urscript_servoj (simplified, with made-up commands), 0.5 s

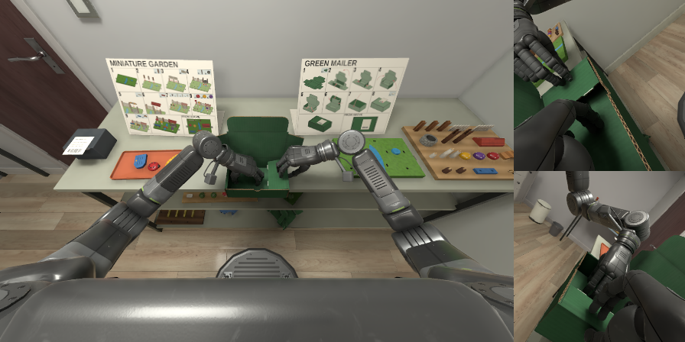R joints 26 34 -25 102 91 -76 -58, 397 -100 872, 1 36 -93, 1 93 36, 18, tips 15 27 125, 24 60 126, 6 59 125, -10 40 66, -21 39 60. L joints 36 25 -44 100 66 -79 -43, 397 38 817, 2 0 -100, 1 100 0, 63, tips 15 -8 124, 24 -85 125, 7 -86 125, -10 -41 66, -21 -39 60. Torso joints 303. Base. Head 0 55. Camera 76 -1 1382, 55 0 -84, 0 -100 0
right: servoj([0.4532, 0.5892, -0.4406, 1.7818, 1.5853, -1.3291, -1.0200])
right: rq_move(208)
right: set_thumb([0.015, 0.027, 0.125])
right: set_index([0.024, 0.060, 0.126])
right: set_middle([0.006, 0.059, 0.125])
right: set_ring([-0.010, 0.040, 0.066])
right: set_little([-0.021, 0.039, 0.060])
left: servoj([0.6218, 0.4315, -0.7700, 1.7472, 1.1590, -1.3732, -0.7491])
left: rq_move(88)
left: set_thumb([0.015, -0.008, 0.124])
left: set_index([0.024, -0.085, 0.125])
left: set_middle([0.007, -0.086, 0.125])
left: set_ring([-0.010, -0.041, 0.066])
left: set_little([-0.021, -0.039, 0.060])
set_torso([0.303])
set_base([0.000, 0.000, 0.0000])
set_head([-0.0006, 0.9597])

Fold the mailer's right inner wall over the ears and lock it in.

right: servoj([0.6081, 0.5605, -0.6349, 1.8261, 1.3148, -1.4365, -0.7788])
right: rq_move(246)
right: set_thumb([0.016, 0.034, 0.123])
right: set_index([0.023, 0.059, 0.125])
right: set_middle([0.006, 0.056, 0.125])
right: set_ring([-0.010, 0.040, 0.063])
right: set_little([-0.021, 0.039, 0.058])
left: servoj([0.6198, 0.4261, -0.7874, 1.7203, 1.1435, -1.3781, -0.7559])
left: rq_move(93)
left: set_thumb([0.015, -0.012, 0.124])
left: set_middle([0.006, -0.089, 0.128])
left: set_ring([-0.010, -0.041, 0.065])
